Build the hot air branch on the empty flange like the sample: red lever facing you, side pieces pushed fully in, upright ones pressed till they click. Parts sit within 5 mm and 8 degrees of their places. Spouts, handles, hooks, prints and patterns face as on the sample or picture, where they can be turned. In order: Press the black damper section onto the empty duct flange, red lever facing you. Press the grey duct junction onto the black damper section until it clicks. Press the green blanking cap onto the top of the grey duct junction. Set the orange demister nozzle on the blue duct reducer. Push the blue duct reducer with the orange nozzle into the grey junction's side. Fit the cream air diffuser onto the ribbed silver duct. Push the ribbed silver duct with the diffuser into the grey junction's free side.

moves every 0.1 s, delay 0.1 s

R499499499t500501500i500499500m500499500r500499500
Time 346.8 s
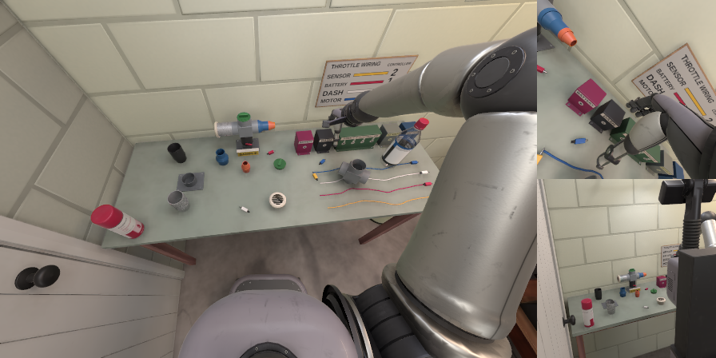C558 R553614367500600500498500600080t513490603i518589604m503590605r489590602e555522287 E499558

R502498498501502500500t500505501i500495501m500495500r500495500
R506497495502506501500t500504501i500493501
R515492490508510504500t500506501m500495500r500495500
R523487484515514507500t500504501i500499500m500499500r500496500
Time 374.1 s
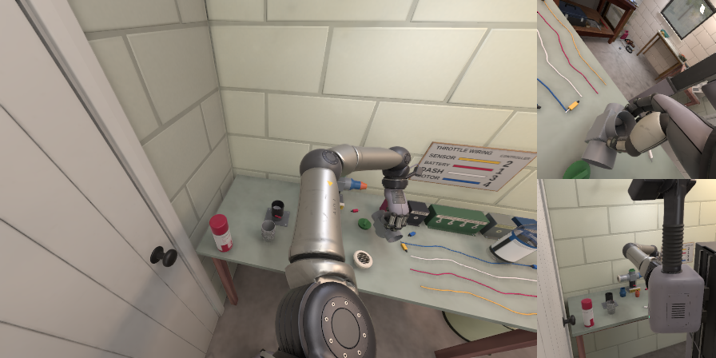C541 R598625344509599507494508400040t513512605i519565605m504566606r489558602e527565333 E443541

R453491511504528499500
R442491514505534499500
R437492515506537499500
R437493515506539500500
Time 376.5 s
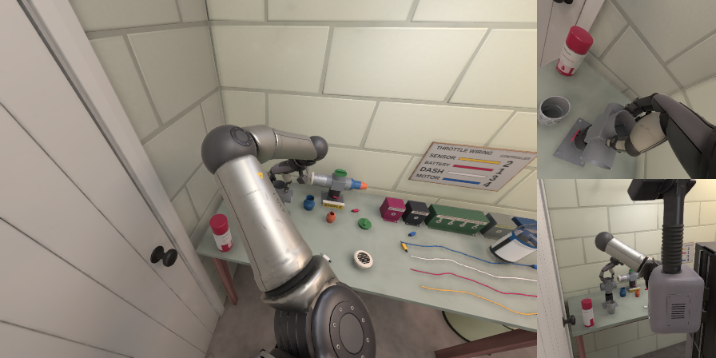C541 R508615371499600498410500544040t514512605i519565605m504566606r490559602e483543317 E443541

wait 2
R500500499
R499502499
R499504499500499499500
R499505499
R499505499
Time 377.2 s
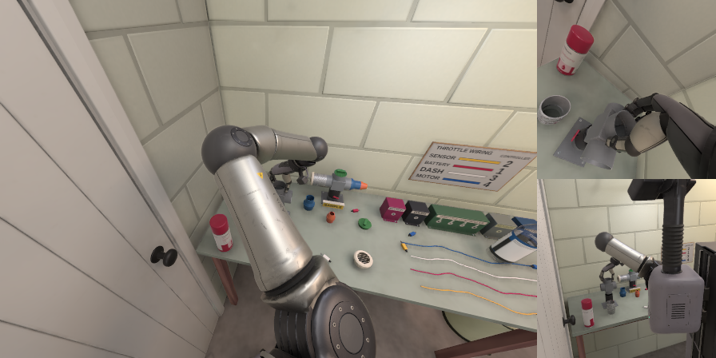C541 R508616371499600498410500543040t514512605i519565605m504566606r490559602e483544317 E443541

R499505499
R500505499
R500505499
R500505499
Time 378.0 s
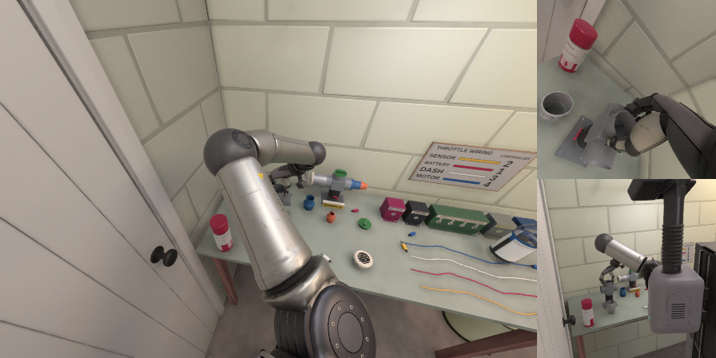C541 R508620371499600498410500543040t514512605i519565605m504566606r490559602e483545318 E443541

R500505499
R500504499
hold
R500501499
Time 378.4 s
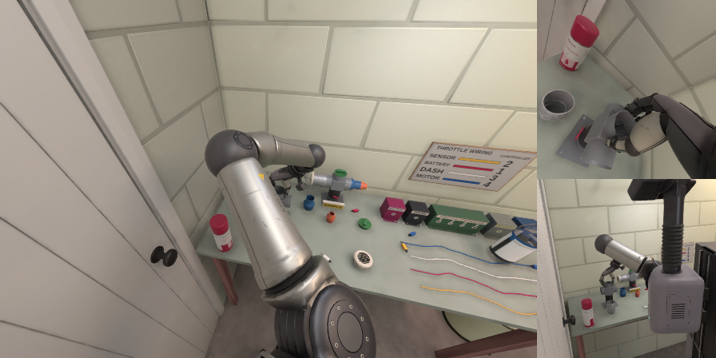C541 R508622371499600498410500543040t514512605i519565605m504566606r490559602e483546319 E443541

hold
hold
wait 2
R500502499
R500504499t502543482
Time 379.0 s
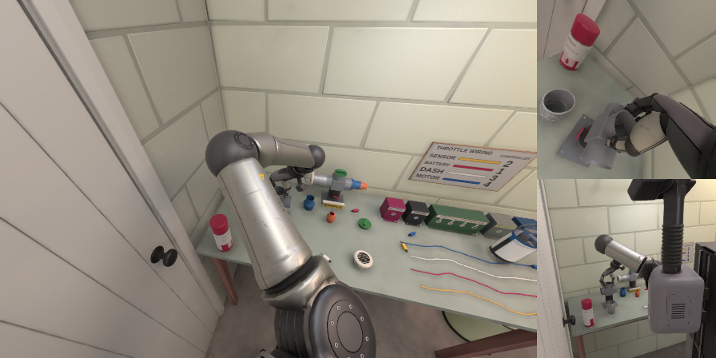C541 R508622371499600498410500543040t514512605i519565605m504566606r490559602e483546319 E443541

R500506499
R500508499
R500509500
R500511500
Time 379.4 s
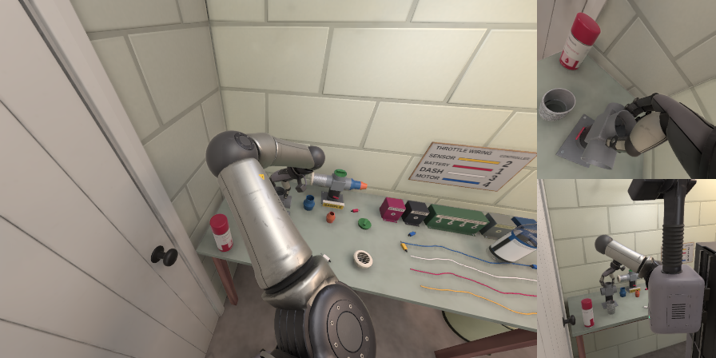C541 R508623372499600499410500543040t514512605i519564605m504566605r490558602e483547320 E443541

R500512500
R501514500t503544482i498474492m500484496r500494499
R501515500
R501517500
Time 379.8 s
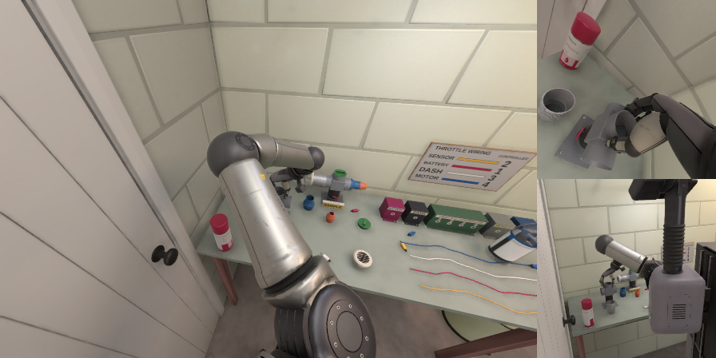C541 R508624373499600499410499543040t514511604i519564605m503565605r490558602e484548321 E443541

R500501501
Rr500496499
hold
R500502500500500500500
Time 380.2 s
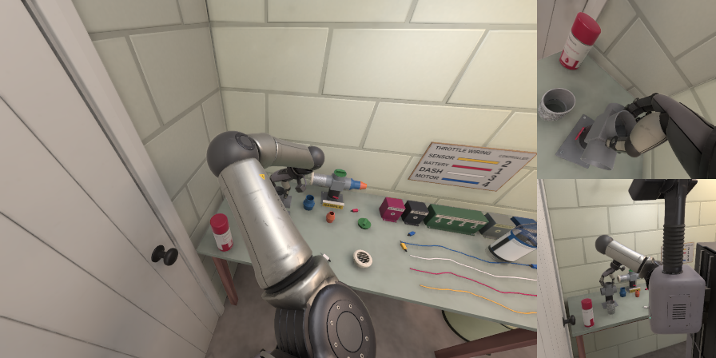C541 R508623372499600499410500543040t514511604i518564605m503565605r489557602e483547320 E443541

hold
hold
R500502500499500499500t501524495i499487497m500492498r500499500
Rt500499500i500499500m500499500r500499500
R500501500t500499500i500501500m500501500r500501500
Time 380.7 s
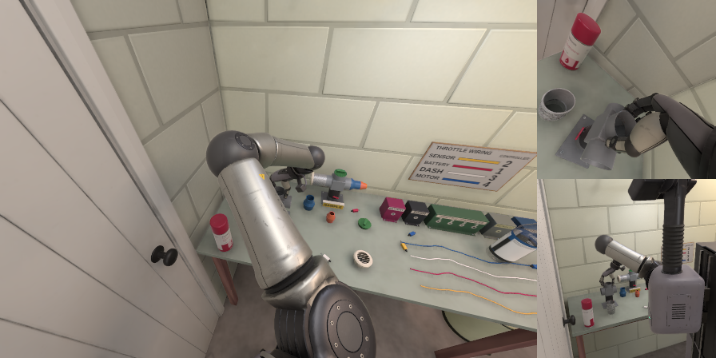C541 R508623372499600498409500542041t514511604i519564605m503565605r489557602e483547320 E443541

R500501499t500498500i500503500m500503500r500503500
Rt500498499i500504500m500504500r500505500
R500499499t499493499i500508500m500509500r500512500
R500492499t499488499i499514500m500518500r501515501
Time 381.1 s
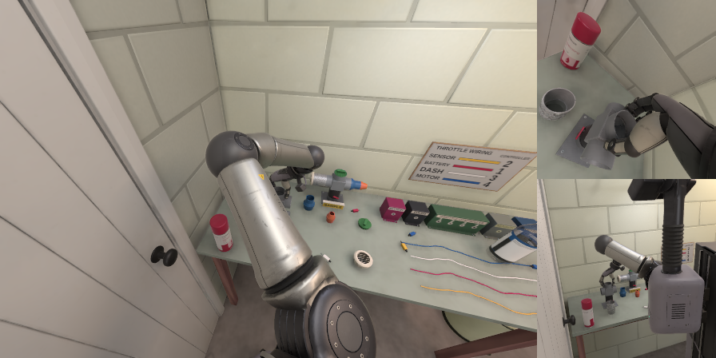C541 R508623372500600498410501543047t515508604i519568605m503567605r489561602e483547319 E443541

R500484499t499492500i499509500m500519500r501515500
R501475499t499497501m500507500r500510500
R506473499500501500500m500497500r500505499
R522478498500502501500
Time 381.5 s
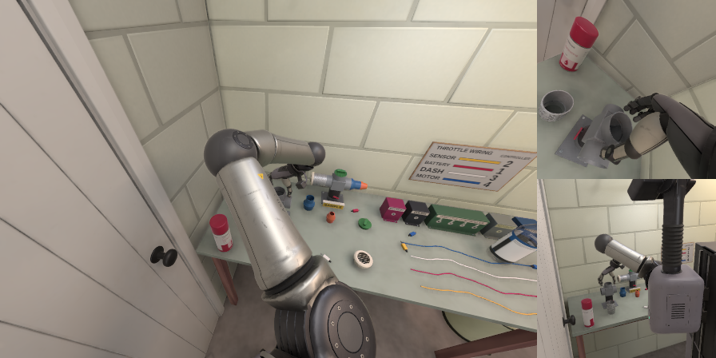C541 R508618371500600498410501543070t513498604i518579605m503584605r489578603e483544317 E443541

R540485497
R559495495500503501500t500501500
R571502494t500503500i500496500m500496500r500495500
R577510492499503501500t500511500i500488500m500488500r500487500
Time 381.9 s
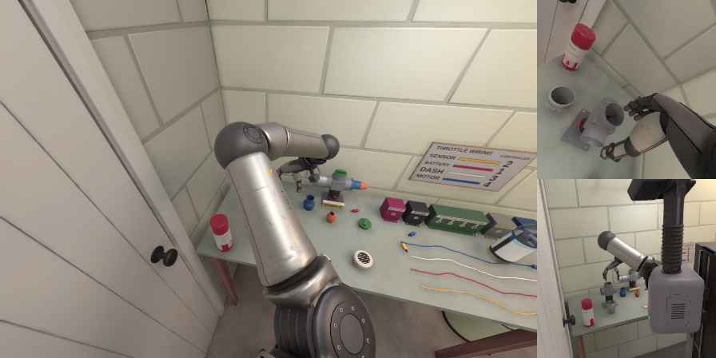C541 R519614371499600498410500545067t513499605i518579605m503579605r489579602e489543320 E443541

R579515491499503500500t500511500i500488500m500488500
R578520491499503500500t500510500i500488500m500488500r500488500
R576523490500504500500t500510500i500495500m500490500r500495500
R574527489501504499500t499509500i500495500m500495500r500495500
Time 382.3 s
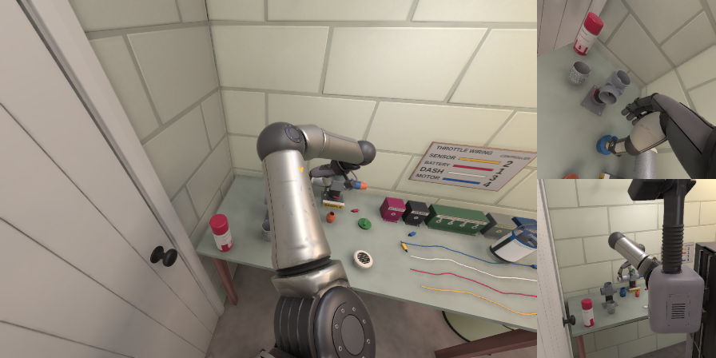C541 R544618369498600497412500547043t513510605i518566605m503567605r489566602e507548328 E443541

R573531488501505499500t500503500i500496500m500496500r500497500
R571534487501505498500t500503500i500496500r500497500
R570537486501505498500t501508498i500495499m500496499
R567539485502505498500t500502500i500499500m500499500
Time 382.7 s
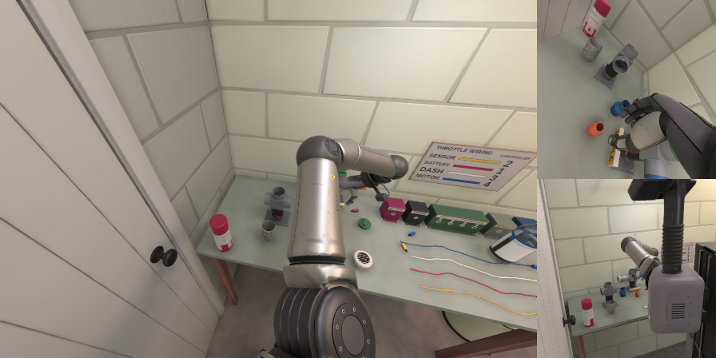C541 R571629365498600497415500552029t513518605i518560605m503560605r489560602e532560331 E443541

R562540485502504498500
R547535488502504498500
R531528492
R515517496501502499500
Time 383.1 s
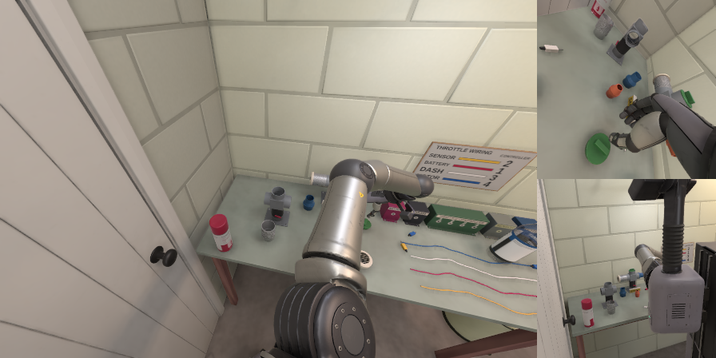C541 R590642361500600499417500556027t513519605i518559605m503559605r490560602e548571327 E443541

hold
hold
hold
hold
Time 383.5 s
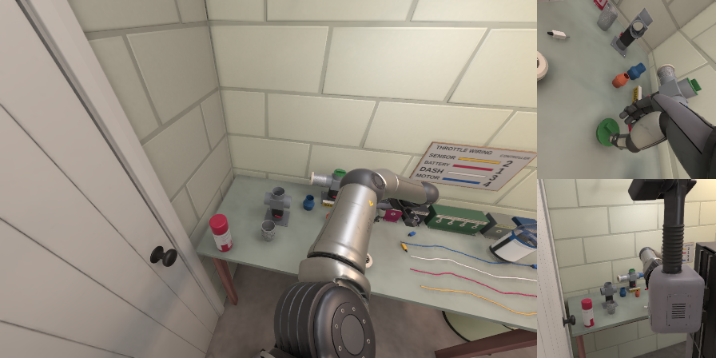C541 R593645360500600500418501557027t513519605i518559605m503559605r490560602e550573326 E443541

hold
hold
R498499500
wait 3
R499501500500498500500
R499503500500495500500
R499506500500493500500
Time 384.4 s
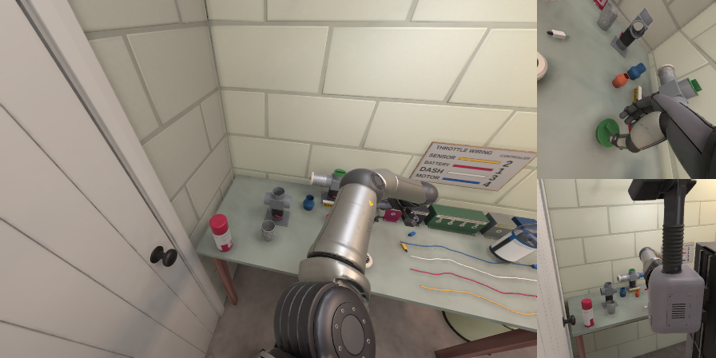C541 R593646361500600500417501556027t513519605i518559605m503559605r490560602e551573325 E443541

R499509500501492500500t500505500i500496500m500496500r500496500
R499514500t500506500i500495500m500495500r500495500
R499517499t500506500i500495500m500495500r500495500
R499513499500499500500t500505500i500495500m500495500r500495500
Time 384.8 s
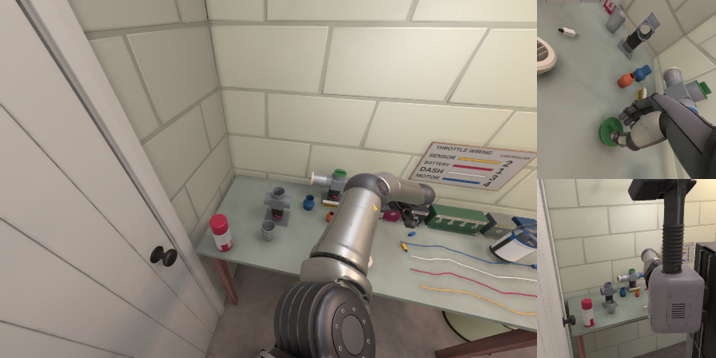C541 R593649361500600500413500550019t513523605i518555605m503555605r490556602e553575324 E443541

R499507499t500505500i500495500m500495500r500495500
Rt500505500i500494500m500495500r500495500
Rt500506500i500494500m500495500r500495500
Rt500506500i500494500m500495500r500495500
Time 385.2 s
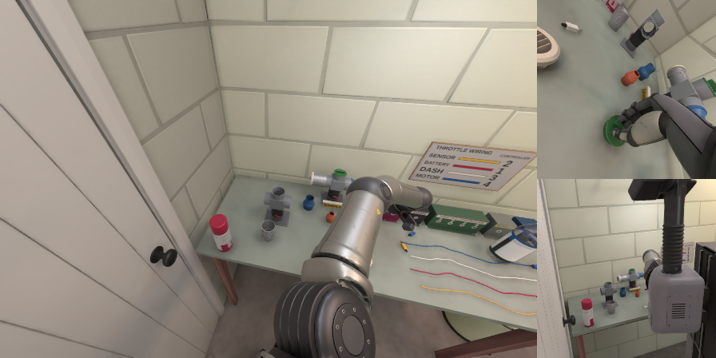C541 R593652361500600500413500550007t513529605i518549606m503549605r489549602e554577323 E443541

Rt500501500i500499500r500495500
Rt501510496i500494497m501498498r500494500
Rt502518493i499490496m501497498
R499495499t502524489i499487494m501496497r501497499
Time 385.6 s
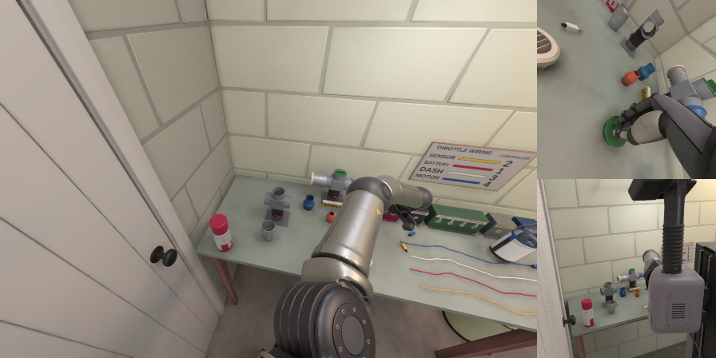C541 R593652361500600500413500550005t513529605i518548606m503547605r489545603e554577323 E443541

R499487499t501523490r501496498
R495478501500503500500i499486494m500495497
R488470503499509500500i499485494m500495498
R475464507499517501500e463469517
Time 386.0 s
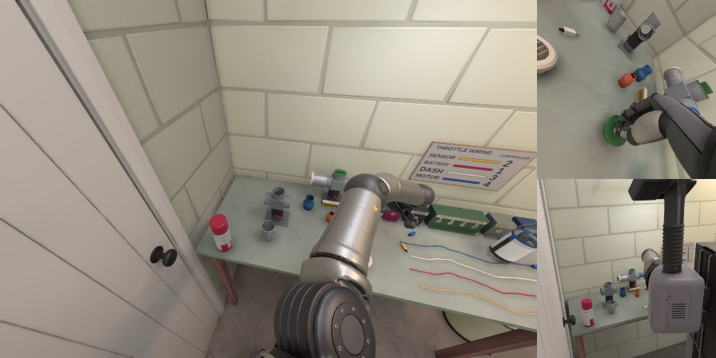C541 R592646361500600500415500552004t514531605i518548606m504547605r490544602e551574325 E443541

R460459512498523501500e448457518
R447457517498528500500
R439458519497531500500
R435461518497532500500
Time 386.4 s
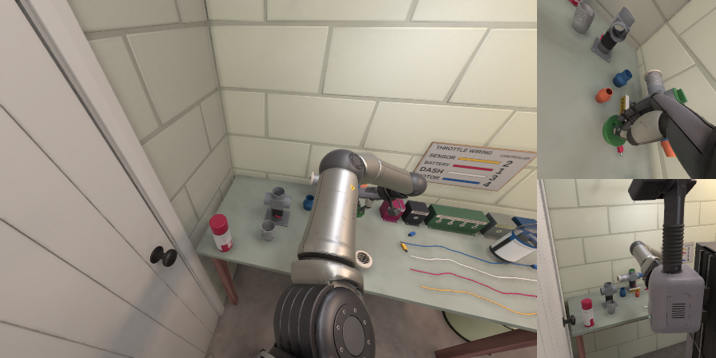C541 R580635365499600498430501571004t514531605i519548606m504547605r490544602e538563330 E443541

R433463516498532500500
R431465513499531500500
R429468510500530499500
R428470507500528499500
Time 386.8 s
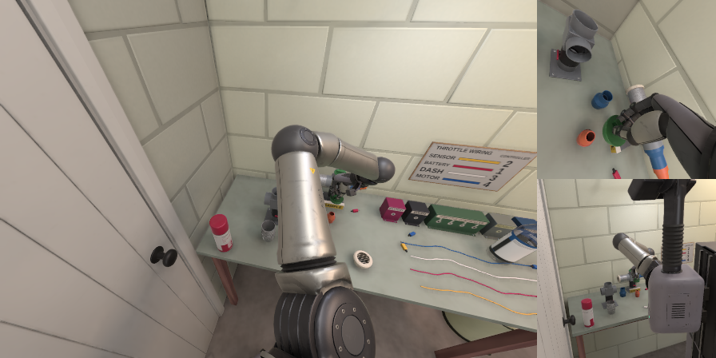C541 R555622371499600497464503593004t514531605i519548606m504547605r490544602e505547327 E443541

R426472504500526499500
R426474502501524499500
R425476500501523499500
R426478500502522499500
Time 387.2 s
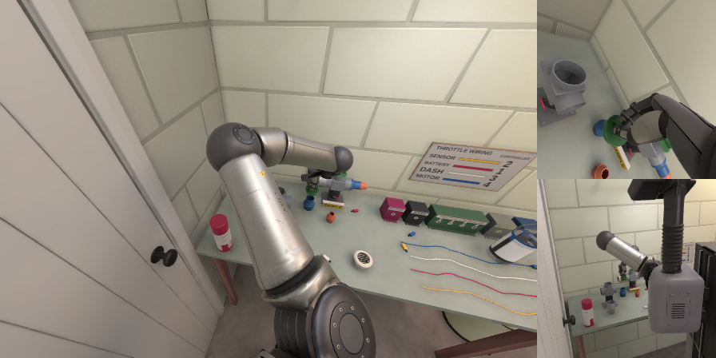C541 R532613373499600498492502600004t514531605i519548606m504547605r490544602e479542313 E443541

R428481499502521499500
R438487498502519500500
R454495498501517500500
R471502498501513500500
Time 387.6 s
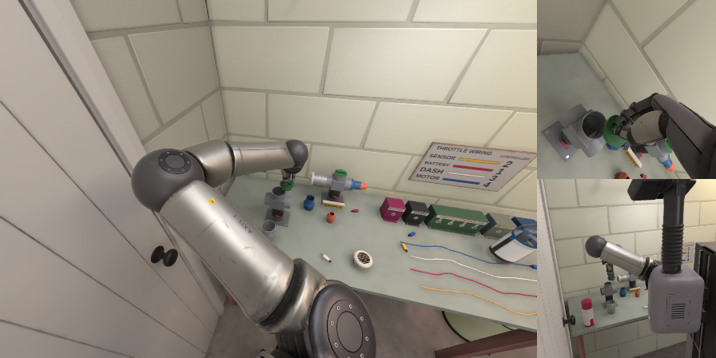C541 R511609373500600499515501599004t514531605i519548606m504547605r490544602e463544296 E443541

R486508499t499522491
R494509499
hold
R500502499
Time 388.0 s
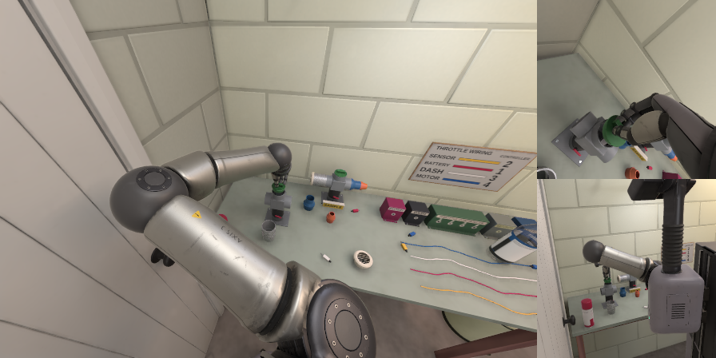C541 R507612373500600500521500598004t514530605i519548606m504547605r490544602e460547294 E443541

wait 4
R501499499
hold
hold
hold
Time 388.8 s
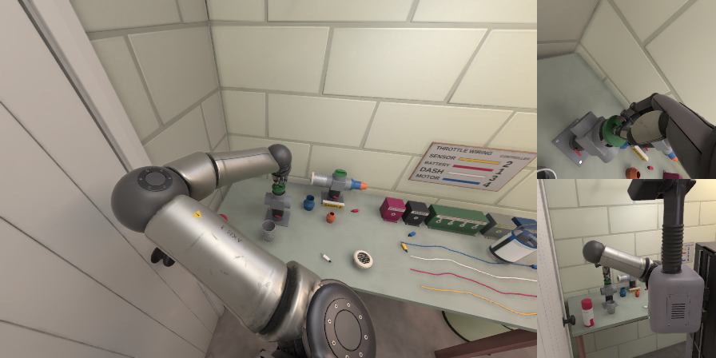C541 R507612373500600500521500598004t514530605i519548606m504547605r490544602e460547294 E443541

R500499498500499500500
R500500498500497500500m500496498r501495498
R500500498499495499500
R500501498499494499500
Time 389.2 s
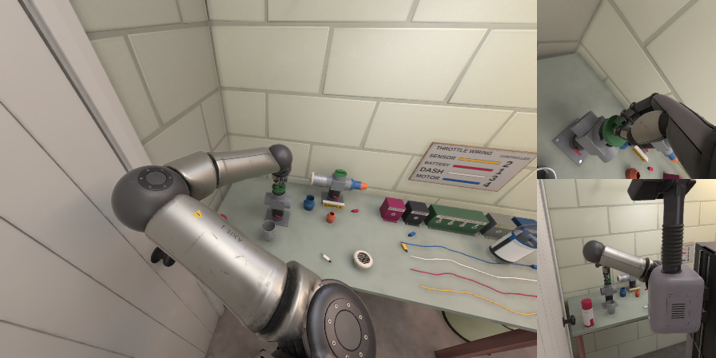C541 R508612372500600500519500598004t514530605i519548606m504547605r490544602e460547294 E443541

R500503499
R499505499
R499507499
R500508499
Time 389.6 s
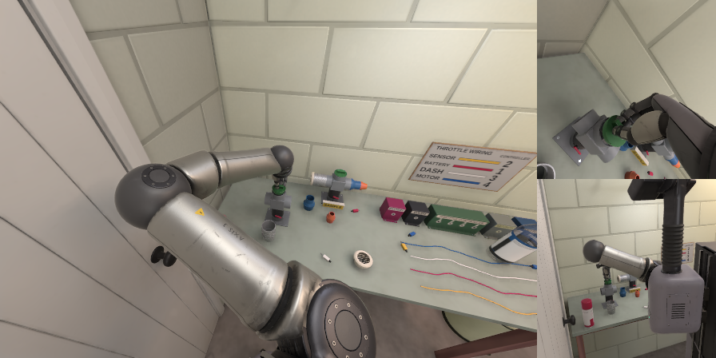C541 R507614372501600499515501599004t514530605i519548606m504547605r490544602e460547295 E443541

R500506499
hold
hold
hold
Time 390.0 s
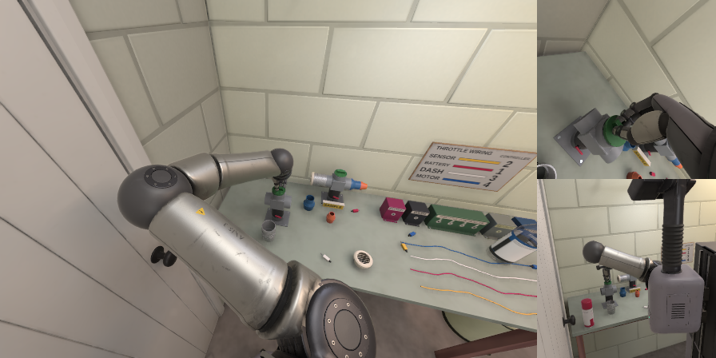C541 R507615372501600499515501599004t514530605i519548606m504547605r490544602e460548296 E443541

hold
R500500498
R500502499
R500505499
R500506499
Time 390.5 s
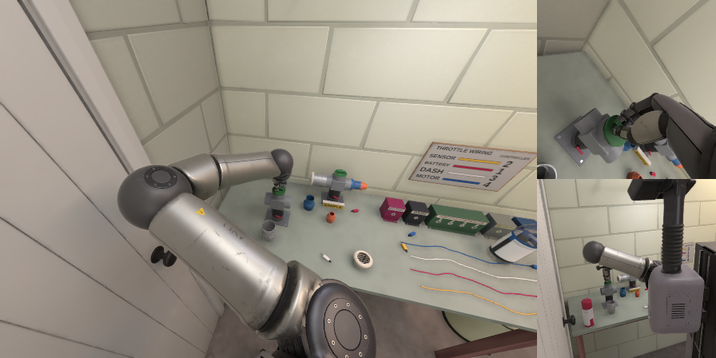C541 R507616372501600499515501599004t514530605i519548606m504547605r490544603e460548296 E443541

R500507499m500497499r500495497
R500508498
R500509499
R500510499
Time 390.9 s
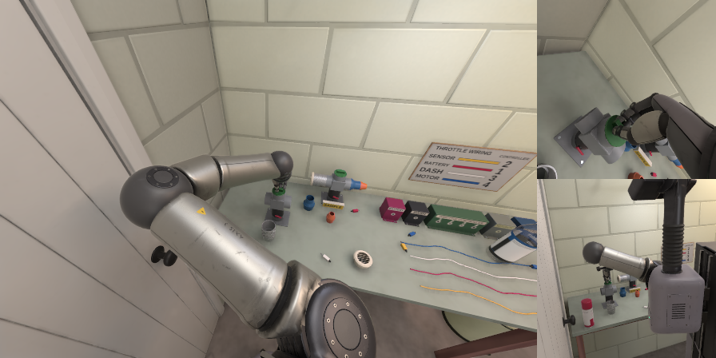C541 R508617373501600500515500599004t514530605i519548606m503547605r489544602e460549297 E443541

R500512499
R500514499t501522490i498487494m500495497r501498499
R500515499
R500517499
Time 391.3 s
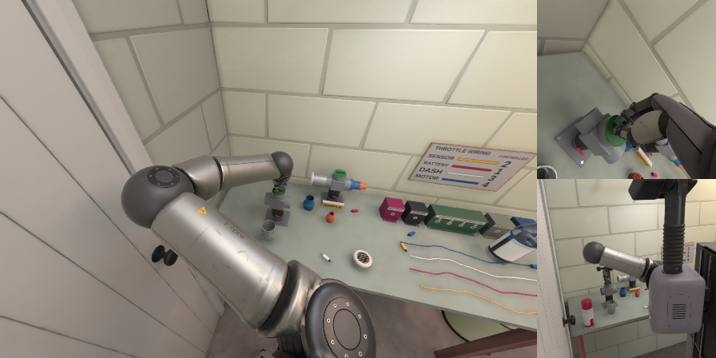C541 R507617374500600500515500599004t514531605i519548605m503547605r489545602e460549298 E443541

R500501502500500500500
hold
hold
hold
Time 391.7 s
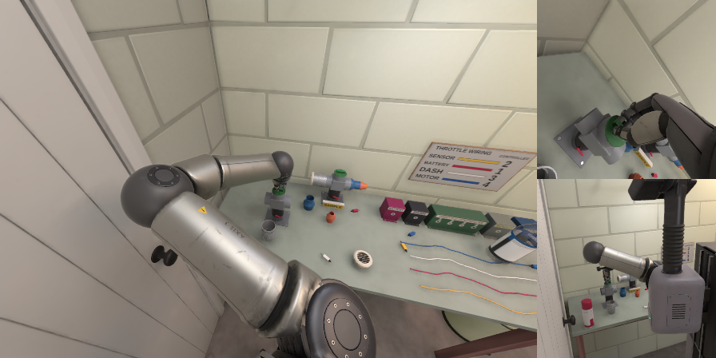C541 R507617373500600500515500599004t514530604i518548605m503546604r490544602e461548297 E443541

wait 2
Rt501522491i499488495m501496498r500498499
Rt500511496i499494498m500498499r500499500
R499499502t500499500i499500500m499500500r500501500
R499493502t500498500i500502500m500502500r500502500
R500486501500499500500t500498500i500503500m500503500r500503500
R505480500500496500500t500498500i501504500m500505500r500504500
